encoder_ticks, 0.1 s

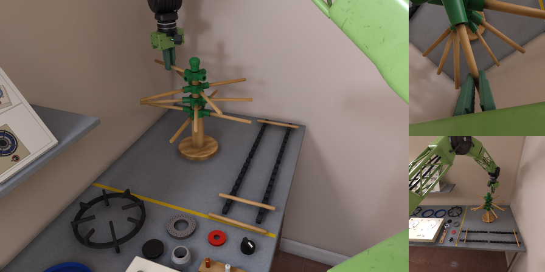R joints -7 56 72 0 52 167, 1041 124 283, 0 0 -100, -34 94 0, 10. Torso joints 871. Base. Camera 24 465 688, 76 -35 -54, -43 -90 -3
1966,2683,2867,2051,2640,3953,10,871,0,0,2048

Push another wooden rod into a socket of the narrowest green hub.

1967,2678,2879,2051,2633,3952,0,871,0,0,2048
